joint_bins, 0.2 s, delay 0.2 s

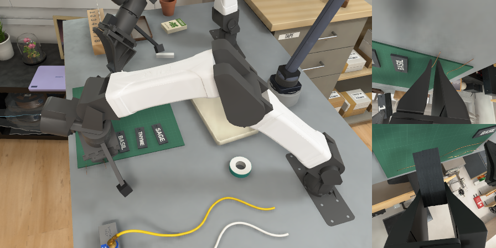R joints 14 5 120 4 72 5, 463 -141 90, 63 48 -61, -41 87 26, 31. L joints 17 49 59 58 62 -61, 533 107 16, 7 -51 -86, 99 14 0, 8. Camera 476 586 640, -20 -64 -74, -96 28 1

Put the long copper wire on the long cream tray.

128 128 128 128 128 128 97 128 128 128 131 128 127 27
